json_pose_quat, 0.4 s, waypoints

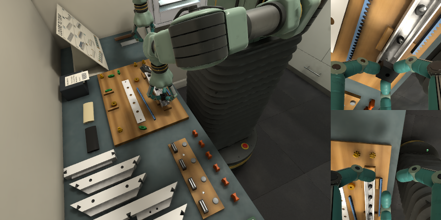R 350 -280 905, 0 0 -100, -90 43 0, 38, tips 0 -27 133, 23 14 133, -23 14 132. L 401 60 829, 0 0 -100, -49 -87 0, 25, tips 0 22 133, 16 -9 132, -17 -11 133. Base. Camera 550 561 1368, -18 -62 -77, -92 38 -8
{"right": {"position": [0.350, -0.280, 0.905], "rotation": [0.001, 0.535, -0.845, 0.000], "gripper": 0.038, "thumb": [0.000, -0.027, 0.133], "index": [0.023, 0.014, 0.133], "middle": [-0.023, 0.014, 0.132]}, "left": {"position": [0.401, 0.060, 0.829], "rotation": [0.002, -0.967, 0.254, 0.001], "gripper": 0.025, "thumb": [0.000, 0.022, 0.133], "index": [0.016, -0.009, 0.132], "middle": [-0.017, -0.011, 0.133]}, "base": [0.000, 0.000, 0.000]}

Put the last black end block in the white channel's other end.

{"right": {"index": [0.024, 0.014, 0.133]}, "left": {"position": [0.402, 0.060, 0.825], "rotation": [-0.005, -0.968, 0.250, 0.015], "gripper": 0.010, "thumb": [0.000, 0.018, 0.131], "index": [0.015, -0.009, 0.131], "middle": [-0.013, -0.005, 0.130]}}
